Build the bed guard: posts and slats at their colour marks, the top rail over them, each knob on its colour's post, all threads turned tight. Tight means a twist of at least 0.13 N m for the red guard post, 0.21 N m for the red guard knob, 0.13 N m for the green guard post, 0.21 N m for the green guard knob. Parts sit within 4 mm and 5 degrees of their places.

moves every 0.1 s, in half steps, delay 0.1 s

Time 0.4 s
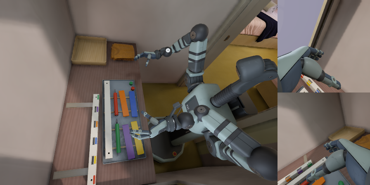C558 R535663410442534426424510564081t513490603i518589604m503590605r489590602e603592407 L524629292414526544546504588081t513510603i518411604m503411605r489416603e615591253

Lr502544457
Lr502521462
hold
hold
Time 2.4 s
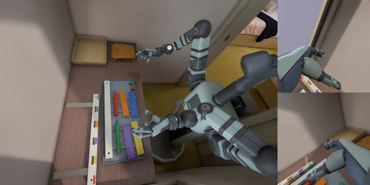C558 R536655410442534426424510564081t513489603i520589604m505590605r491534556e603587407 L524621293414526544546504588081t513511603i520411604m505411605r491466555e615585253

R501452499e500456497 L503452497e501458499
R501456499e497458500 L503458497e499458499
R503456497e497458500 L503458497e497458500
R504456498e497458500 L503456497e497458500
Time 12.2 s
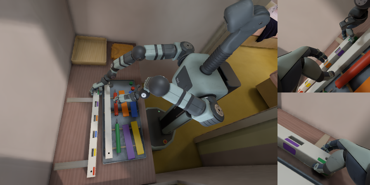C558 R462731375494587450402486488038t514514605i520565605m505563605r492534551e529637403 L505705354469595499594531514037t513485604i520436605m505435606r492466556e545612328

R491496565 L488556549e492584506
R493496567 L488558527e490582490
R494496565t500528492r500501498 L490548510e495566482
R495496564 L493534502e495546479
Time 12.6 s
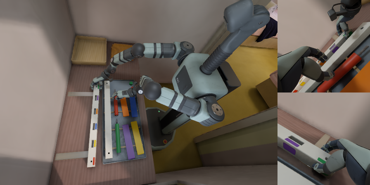C558 R460731388493587450402486488038t514513605i520565605m505563605r492534549e528639411 L502716365469595498594531514037t513485604i520436605m505435606r492466556e543629330

R494496560 L499516499
R495496555
R497496544501500501500r500501499
R499496537 L503498500
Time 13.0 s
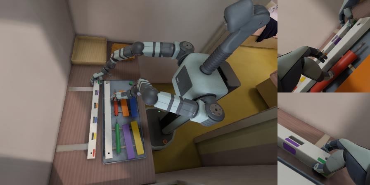C558 R458731398493586450402486489038t514514605i520565605m505563605r492535548e529642418 L501721365468595498594531514037t513485604i520436605m505435606r492466556e543636328

R499496521
hold
hold
hold
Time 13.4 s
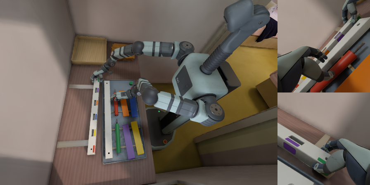C558 R458731403493587451402486488038t514514605i520565605m505563605r492536547e529644421 L501721366468595499594531514037t513485604i520436605m505435606r492466556e543636328

hold
hold
L503498497
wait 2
L504498498
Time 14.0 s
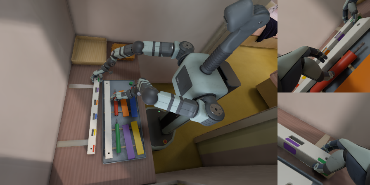C558 R458731404493587451402486489038t514514605i520565605m505563605r492536547e529643421 L501721365468595499594531514037t513485604i520436605m505435606r492466556e543635328

hold
Rt499527492m500486495r500501500
Rt499514497i499493499m500493498 L501506499t500502500i500498500m500499499e497508494
Rt501500500i501500500m500499500r500499500 L499518499e497526486
Rt501500500i500501500m500501500r500499500 L497526497501500499500i500499500m500499500e499534480
Rt501500500 L497528497e501534482
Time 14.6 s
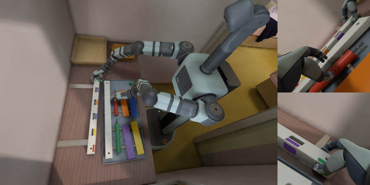C558 R457731404493587451402486489040t514512604i520565605m505564605r492536547e529643421 L501723366469595499594531514039t513487604i520435605m505435605r492466556e542638327

Rt499500500i500501500m500501500 L496528499e499528486
Ri500501500m500501500 L496526499e502528489
Rt500496500i500505500m500505500 L497516497
Rt500492500i500508500m500508500r500499504 L501506499501500501500
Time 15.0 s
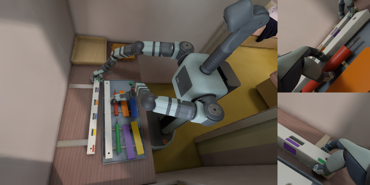C558 R458730404493587451402486489043t514511605i520567605m505565606r492535547e529643421 L499729365469595499594531514040t512487604i520435605m505434605r492466556e543644323

Rt499492500i500508500m500509500r500499506
Rt499496500m500505500r500499507
Ri500501500
Rr500500503
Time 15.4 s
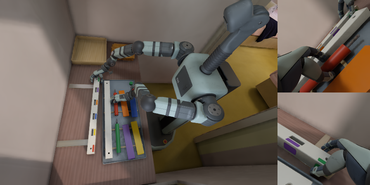C558 R458730404493587451402486488059t513503605i520575605m505574606r492534552e529643421 L499730365469595499594531514040t512487604i520435605m505434605r492466556e543645323

R503496497
Rt500503500i500496500m500497500 Lt500496500i500503500m500504500
Rt500507500i500493500m500493500 Lt500495500i500505500m500505500
Rt500510500m500495500 Li500505500m500505500
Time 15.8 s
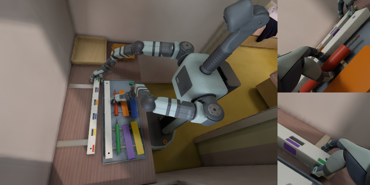C558 R457730403493587451402486488056t513505605i520573605m505573606r492534555e529643421 L499730365469595499594531514037t513486604i520436605m505436606r492466556e543645323

Rt500504500i500495500m500495500 Lt500496500i500505500m500505500
Rt500504500i500495500m500495500 Lt500501500i500505500m500505500
Rt500501500i500499500m500498499 Li500505500m500506500
Rt500511498i499495499m500495498r500500499 Li500505500m500506500
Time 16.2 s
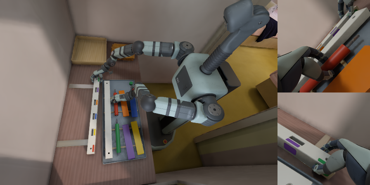C558 R458730403493587451402486488043t513511605i520566605m505566606r492534555e529643421 L499730365469595499594531514029t512484604i520442605m505443606r492466556e543645323

Rt501521496i499490499m500491498r500500497 Li500505500m500506500
Rt502527493i499487498m500489497 L503500497i500505500m500501499
R503496500m500489497 Lt501494499i500503499m500503498
Ri499486498m500487497r500500498 L504500498t501484497i499507497m500508496r500500498
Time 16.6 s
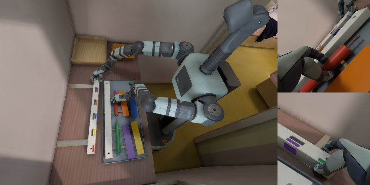C558 R457730403493587451402486489038t513514604i520565605m505564605r492534553e529643421 L499730365469595499594531514026t512485604i520446606m505446606r492466556e543645323

Rt501522495i499487498m500489497r500500498 Lt502475494i498511496m499512495
Rt500517497i499490499m500491498r500500498 Lt502474492i498513495m499513494r500500497
Rt500513498i499493499m500494499r500500498 Lt502474492i498514495m499514494
Rt500509499i499494499m500495499r500500498 Lr500500498
Rt500507499i500496499m500496499r500501498 Lr500500498
Rt500506499m500497499 Lr500500498
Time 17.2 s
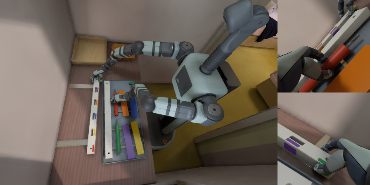C558 R457730404493587451402486489040t513513605i520565605m506564605r492534549e529643421 L499730365469595499594531514022t512482604i520447605m505447605r492466552e543645323

Rt500507499
Rt500511499i499494500m499495499 Lr500500498
Rt500517497i499491499m499492498
R504486501t501520496i499489499m500491498r500501499 L504490498
R505470510 L503472500r500499498
R510452504t501517497i499491499m500492498e494460486 L503446497
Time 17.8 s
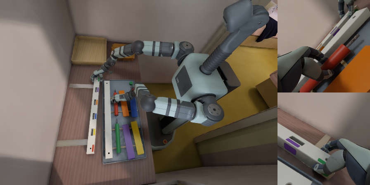C558 R458730404493587451402486488039t513513604i520565606m505564605r492536548e529643421 L499729365469595500594531514023t512482604i520447605m505447605r492466549e543645323

R522444488503500503500t500515498i499493499m500494499e492442468 L504424496
R535448456504500504500t500512499i500494499m500495499 L506412479509498505500
R548464422503500506500t500509499i500495499m500496499 L505412450522494512500t502473491r500499499
R556478399505500507500t502508499i501496499m500497499 L507426419535488516500e492446414
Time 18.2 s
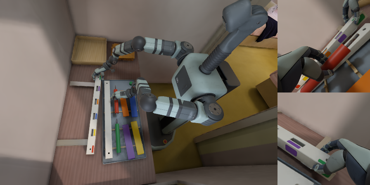C558 R462721400492588453402485489040t511512605i519565606m505564605r492536547e528631415 L499714363467594503593533516022t512482604i520447605m505447605r492465548e541637319

R557484392506500505500t502506499i500499500m500498499r500499501 L508442401545486520500e497452397
R557488397507500504500t500496501i500503501m500503501r500498508 L507454395548484522500
R556490404506502505500t500495501e520462434 L505460398548484522500
R537494442i500502500r500499506e513478466 L503474438530490514500
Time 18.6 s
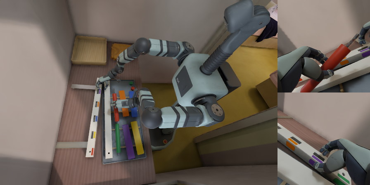C558 R474718378488589456403481488033t513517604i520563606m505562605r492534552e530619397 L499702343452583528585537537022t512482604i520447605m505447605r492464547e540628297

R516496480501500501500m500501500e504494490 L503486479
hold
L502498507
hold
